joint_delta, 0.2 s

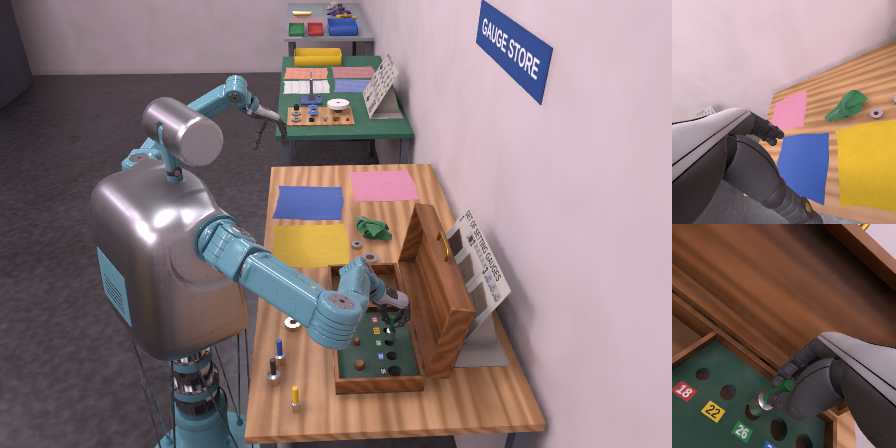R joints 54 81 -73 124 33 -68 96, 423 -406 108, 6 8 -99, 80 -61 0, 4, tips 15 37 124, 21 56 125, 3 56 125. L joints 91 54 -54 108 68 -97 45, 507 276 383, 0 0 -100, -100 0 0, 96, tips 15 12 123, 21 -106 124, 4 -106 125. Torso joints 375. Base. Camera -432 -1177 1143, 55 65 -53, 77 -64 0

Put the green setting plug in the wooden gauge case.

R525496457492486513513496t502525489i499483492m501491496 L496502499501498504501500 T502 B500500500
